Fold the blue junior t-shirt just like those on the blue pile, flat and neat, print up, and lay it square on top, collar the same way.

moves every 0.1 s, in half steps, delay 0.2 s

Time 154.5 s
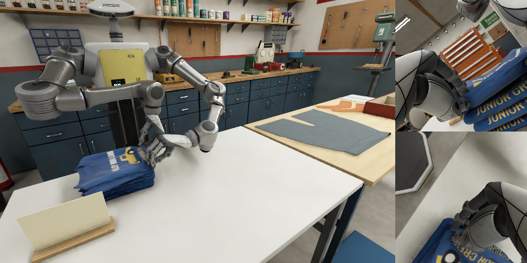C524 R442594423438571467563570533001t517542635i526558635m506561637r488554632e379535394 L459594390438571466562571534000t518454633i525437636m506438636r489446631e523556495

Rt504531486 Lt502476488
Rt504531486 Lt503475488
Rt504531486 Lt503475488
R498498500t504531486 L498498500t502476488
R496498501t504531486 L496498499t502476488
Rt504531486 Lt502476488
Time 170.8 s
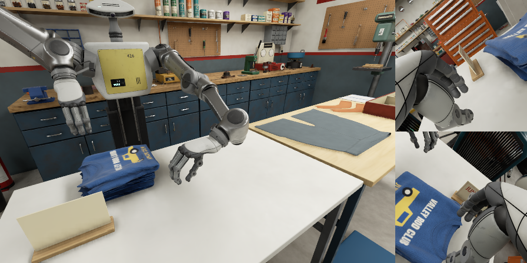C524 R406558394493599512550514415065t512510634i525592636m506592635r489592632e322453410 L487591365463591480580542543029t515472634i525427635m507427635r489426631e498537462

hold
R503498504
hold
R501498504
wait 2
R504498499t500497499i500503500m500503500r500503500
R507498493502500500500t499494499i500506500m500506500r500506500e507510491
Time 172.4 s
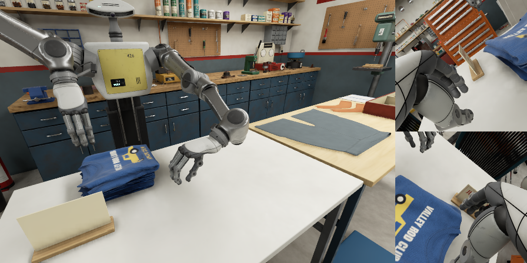C524 R413560384489598519550522416104t509490633i525611635m507612635r488612631e327458405 L488591365463591480580542543029t515472634i525427635m507427635r489426631e498536462

R520516471507500503500e529532476
R518518473507502503500e531524479
R517520475507500505500
R517520475507500505500
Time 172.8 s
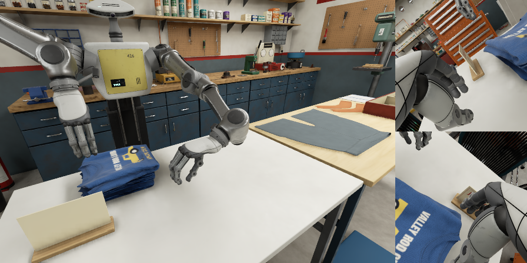C524 R417564377486596525549529418104t509490633i525612635m507613635r488613631e332464400 L488591365463591480580542543029t515472634i525427635m507427635r489426631e498537462

R519526475507500505500
R517532475509500505500
R515534478509500505500
R513536480507500505500
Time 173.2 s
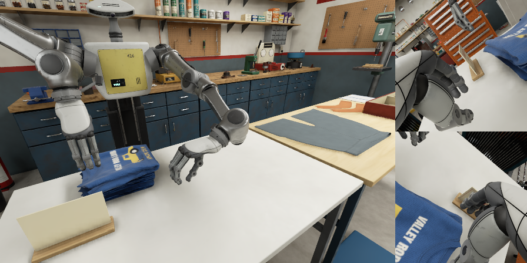C524 R421569371482593531547536420104t509490633i525612635m507613635r488613631e340468397 L488591365463591480580542543029t515472634i525427635m507427635r489426631e498536462

R508536487505500503500
R505536493502500502500
R502536498e525524490
R502536502
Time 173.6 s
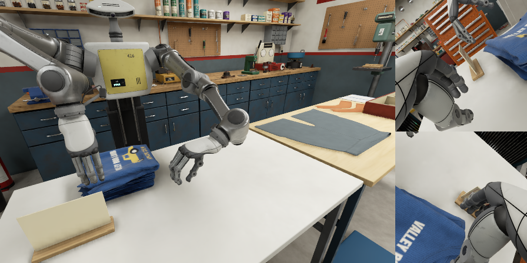C524 R423578367479591537546542422104t509490633i525612635m507613635r488613631e347474394 L488591365463591480580542543029t515472634i525427635m507427635r489426631e498536462

R500534502
R500532502
R500528502
R498524502
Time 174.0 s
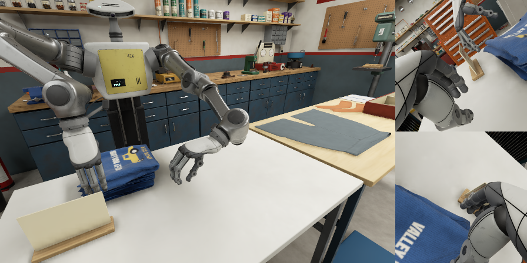C524 R423586367479591537546542422104t509490633i525612635m507613635r488613631e350478392 L488591365463591480580542543029t515472634i525427635m507427635r489426631e498537462

R499516504
R501508504
R499502506
R497500508
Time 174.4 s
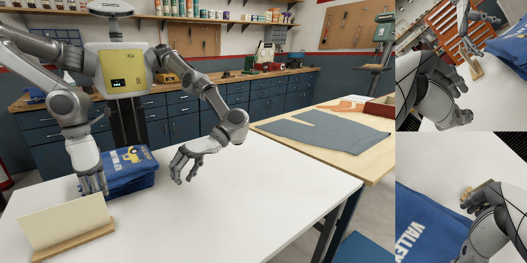C524 R423591367479591537546542422104t509490633i525612635m507613635r488613631e351482391 L488591365463591480580542543029t515472634i525427635m507427635r489426631e498537462

R496500511
R494498511
R494498513
R494496515
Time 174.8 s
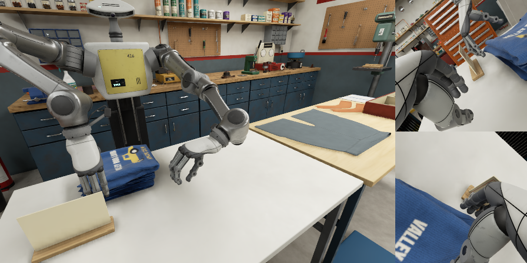C524 R422591368479591537546542422104t509490633i525612635m507613635r488613631e351482391 L488591365463591480580542543029t515472634i525427635m507427635r489426631e498537462

R494496515e504496501
R494496513
R492496515
R492496515
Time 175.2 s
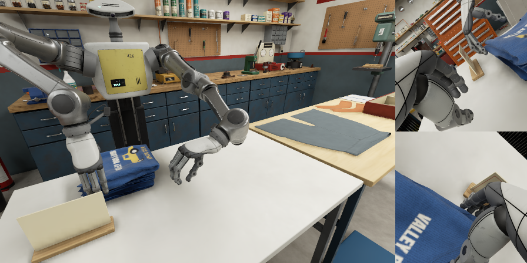C524 R421591370479591537546542422104t509490633i525612635m507613635r488613631e349481391 L488591365463591480580542543029t515472634i525427635m507427635r489426631e498537462

R492496513
R494498513
R496498511
R496498511
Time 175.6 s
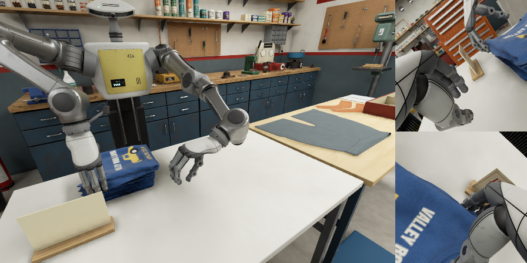C524 R419591373479591537546542422104t509490633i525612635m507613635r488613631e348480392 L488591365463591480580542543029t515472634i525427635m507427635r489426631e498537462

R496498511r500500501
R497498508
hold
Rm500499500r500499500
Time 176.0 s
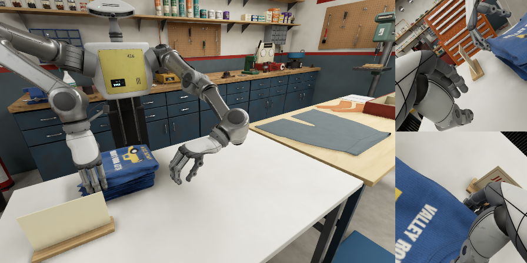C524 R419590374479591536546542422104t509490633i525612635m506613635r488614631e346480392 L488591365463591480580542543029t515472634i525427635m507427635r489426631e498537462

hold
Rr500499500
Rm500499500
R500498502r500499500
R502498498
R505498493m500499500
R509496491
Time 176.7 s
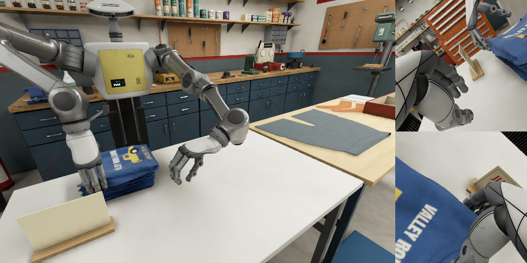C524 R419590374479591537546542422104t509490633i525612635m506613635r489613631e346480392 L488591365463591480580542543029t515472634i525427635m507427635r489426631e498537462

R510494486
R512490484r500501500
R510486486498500500500m500501500
R508482487496500499500
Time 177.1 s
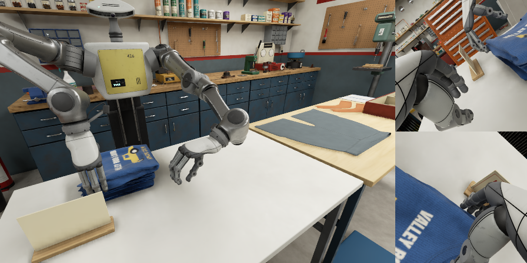C524 R420590371479591537546542422104t509490633i525612635m506612635r489613631e348480392 L488591365463591480580542543029t515472634i525427635m507427635r489426631e498537462

R507476491493500497500
R505470495493500495500e499486504
R502466500491500495500e493482505
R499466504491500495500e489484506
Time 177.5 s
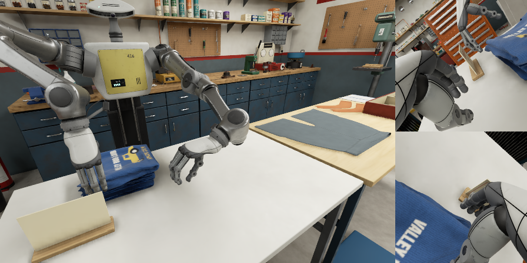C524 R422586368480592534547539421104t509490633i525612635m506613635r489614631e348479392 L488591365463591480580542543029t515472634i525427635m507427635r489426631e498537462

R495468509491500495500
R494472513493500495500
R496482511
hold
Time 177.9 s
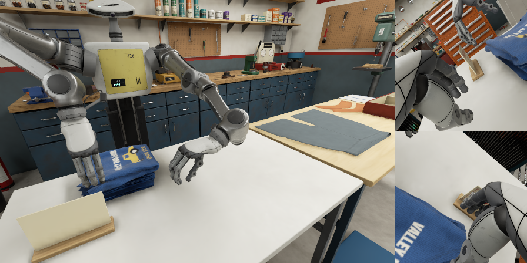C524 R422580368483594529548533419104t509490633i525612635m506613635r489614631e344474394 L488591365463591480580542543029t515472634i525427635m507427635r489426631e498536462

hold
hold
R497502496507500505500
R495508491516500510500
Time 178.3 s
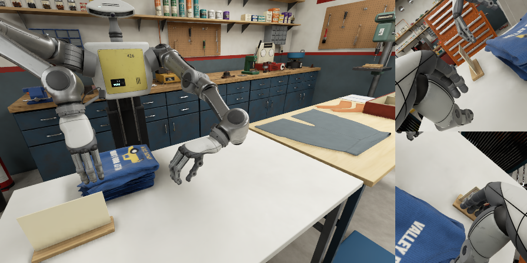C524 R422578369485595527548531418104t509490633i525612635m506613635r489614631e342474394 L488591365463591480580542543029t515472634i525427635m507427635r489426631e498536462

R496514484520500513500
R498520484522500515500
R498522486522500513500
R497524490520500511500
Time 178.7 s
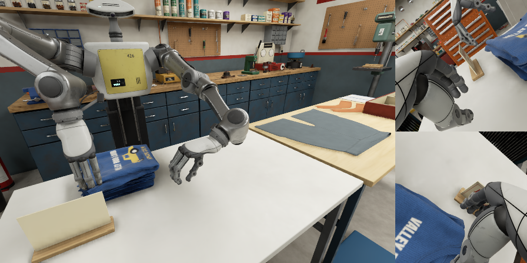C524 R421580367478590538546544423104t509490633i525612635m506613635r489614631e347475393 L488591365463591480580542543029t515472634i525427635m507427635r489426631e498536462

R499522492518500512500e543536490
R501520496516500510500e543534492
R500514502511500508500
R499508504507500505500
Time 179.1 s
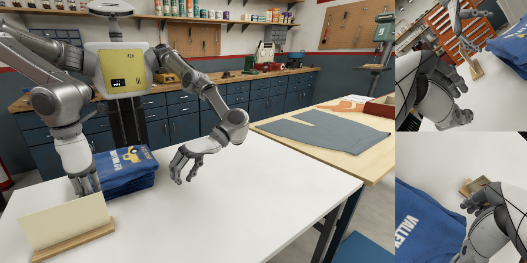C524 R420585365470580552541560431104t509490633i525612635m506613635r489614631e355481391 L488591365463591480580542543029t515472634i525427635m507427635r489426631e498536462

R497502508
R494500513
R492498515500500500500
R490496516
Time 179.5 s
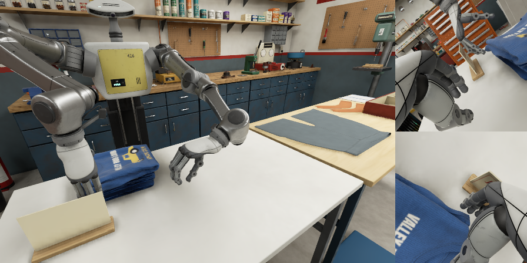C524 R419587365468577556539564434104t509490633i525612635m506613635r489614631e358485390 L488591365463591480580542543029t515472634i525427635m507427635r489426631e498536462

R490496516
R493496519
R493496519
R490494518
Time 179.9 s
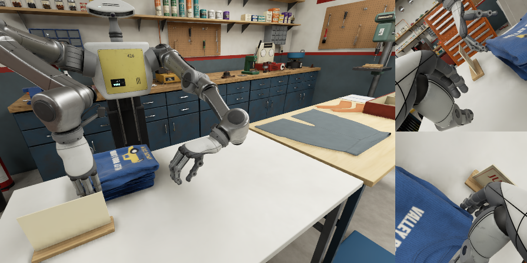C524 R417587368468577556539564434104t509490633i525612635m506613635r489614631e356483390 L488591365463591480580542543029t515472634i525427635m507427635r489426631e498536462

R490494518m500499500
R490496518
R492496515
R494496513
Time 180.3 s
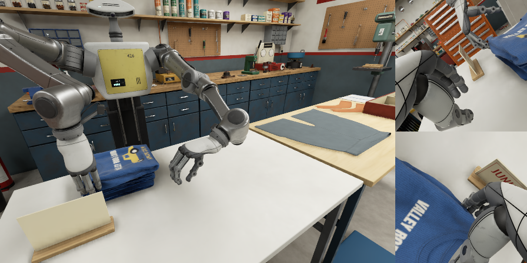C524 R416586372468577556539564434104t509490633i525612635m506613635r489614631e353481391 L488591365463591480580542543029t515472634i525427635m507427635r489426631e498536462

R496498511
R497498508
hold
hold
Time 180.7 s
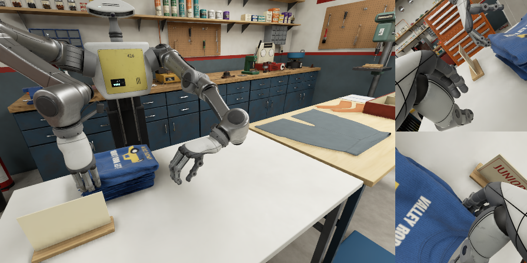C524 R414586374468577556539564434104t509490633i525612635m506613635r489614631e351480391 L488591365463591480580542543029t515472634i525427635m507427635r489426631e498536462

hold
R502496500
R504494497
R505494493
R507492491
R506488489498500500500e518500499
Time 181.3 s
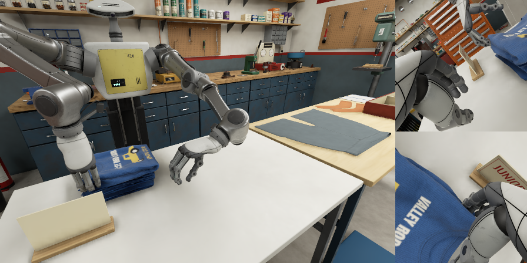C524 R415586373468577556539564434104t509490633i525612635m506612635r489614631e351480391 L488591365463591480580542543029t515472634i525427635m507427635r489426631e498536462

R508486487496500499500
R508484489491500495500
R509480493489500494500
R508478497485500492500
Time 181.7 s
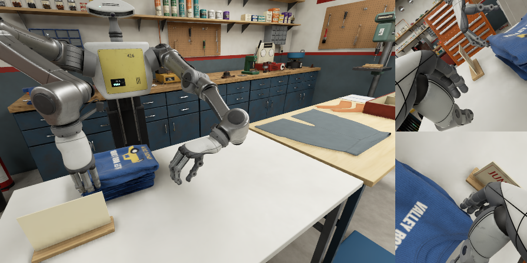C524 R416584370468577555539563433104t509490633i525612635m506612635r489614631e353480391 L488591365463591480580542543029t515472634i525427635m507427635r489426631e498536462

R504476501480500489500
R501476510478500487500
R499478520476500487500
R496482529476500487500
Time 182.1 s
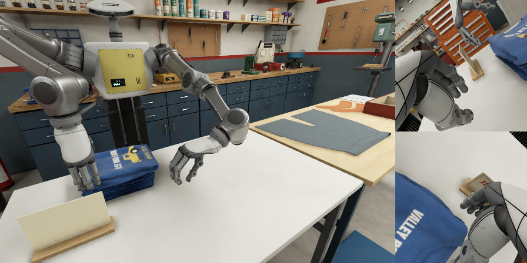C524 R418580368473585546543553427104t509490633i525612635m506612635r489614631e350475393 L488591365463591480580542543029t515472634i525427635m507427635r489426631e498536462

R495488535478500485500e450508503
R492496540480500487500e449522499
R489502538484500490500
R491506532489500492500
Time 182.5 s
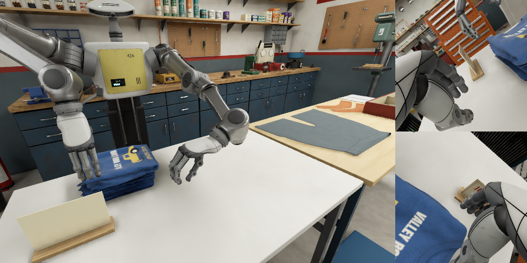C524 R418577372481593532547537420104t509490633i525612635m506612635r489614631e340472395 L488591366463591480580542543029t515472634i525427635m507427635r489426631e498536462

R494506525491500495500
R496504517
R499500506500500498500
hold
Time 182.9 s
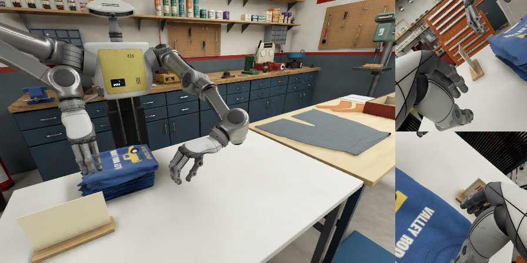C524 R416578378488597520549524416104t509490633i525612635m506612635r489614631e333476395 L488591365463591480580542543029t515472634i525427635m507427635r489426631e498536462

R500498502
R501500504
R503504508
R504510514
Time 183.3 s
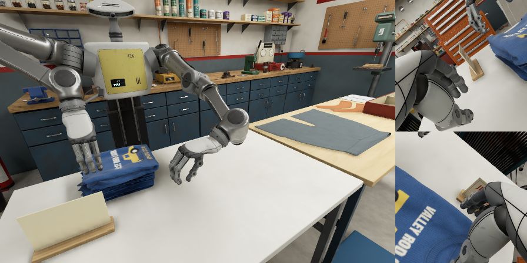C524 R416578379489597520549522416104t509490633i525612635m506612635r489614631e332476395 L488591365463591480580542543029t515472634i525427635m507427635r489426631e498536462

R504516516
R502522516
R502524514
R503522510
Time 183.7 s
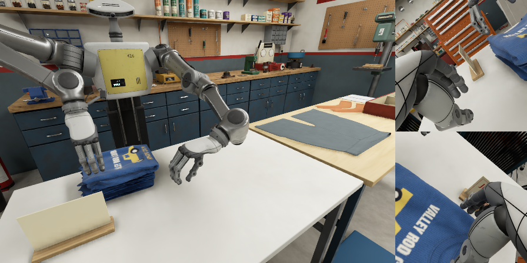C524 R417581381489597520549522416104t509490633i525612635m506612635r489614631e333478394 L488591365463591480580542543029t515472634i525427635m507427635r489426631e498536462

R503520506
R501516504e513512494
R499514504e514506496
R500510502e512508496
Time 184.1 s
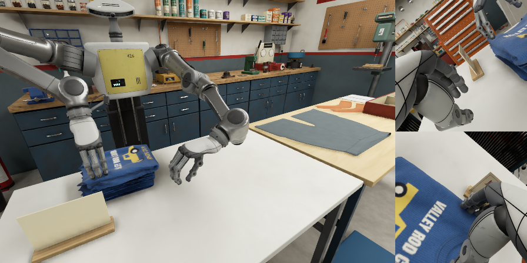C524 R417586383489597520550522416104t509490633i525612635m506612635r489614631e334482393 L488591365463591480580542543029t515472634i525427635m507427635r489426631e498536462

R500508502
R500506502
hold
hold
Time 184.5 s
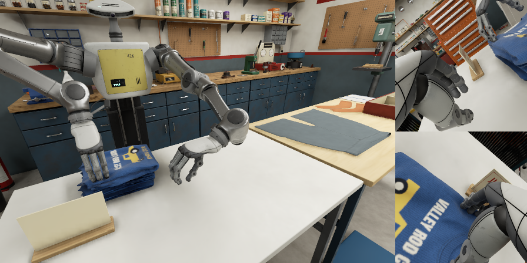C524 R417589383489597520549522416104t509490633i525612635m506612635r489614631e335483392 L488591365463591480580542543029t515472634i525427635m507427635r489426631e498537462

Rm500501500
hold
R501500504
R501502504
R500504502
R500504502m500501501
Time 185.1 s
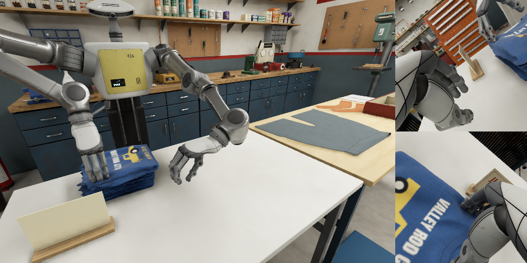C524 R417589383489597520549522416104t509490633i525612635m506613635r489614631e335484392 L488591365463591480580542543029t515472634i525427635m507427635r489426631e498537462

hold
R498502502
R498500502
R501494504
